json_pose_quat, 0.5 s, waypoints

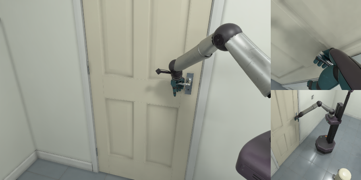R 731 -93 966, -5 -9 -100, 71 -71 3, 50, tips 14 14 125, 21 79 125, 4 79 126, -12 80 122, -27 82 109. Camera -94 657 1467, 80 -44 -41, -49 -87 0
{"arm": {"position": [0.731, -0.093, 0.966], "rotation": [0.032, 0.923, 0.382, -0.038], "gripper": 0.050, "thumb": [0.014, 0.014, 0.125], "index": [0.021, 0.079, 0.125], "middle": [0.004, 0.079, 0.126], "ring": [-0.012, 0.080, 0.122], "little": [-0.027, 0.082, 0.109]}}

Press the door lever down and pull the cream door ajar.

{"arm": {"position": [0.703, -0.119, 0.926], "rotation": [0.110, 0.889, 0.375, -0.237], "thumb": [0.015, 0.014, 0.125], "index": [0.021, 0.080, 0.126], "little": [-0.027, 0.081, 0.109]}}
